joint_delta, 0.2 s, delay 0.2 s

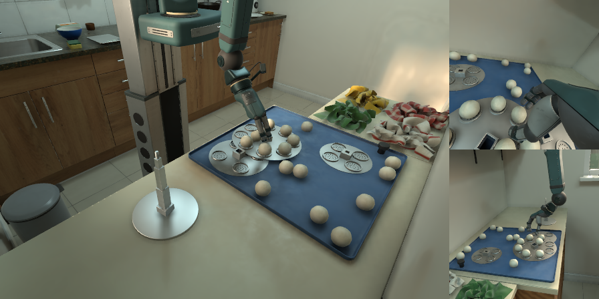R joints 22 54 134 -49 35, 467 -127 84, 27 27 -93, 66 -75 -3, 49, tips 15 15 124, 21 79 125, 4 79 125. Torso joints 827. Base. Camera 701 -770 494, -40 70 -59, 85 52 3

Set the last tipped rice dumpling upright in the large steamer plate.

R476474510579386499t500499500i500499500m500499500 B500500500
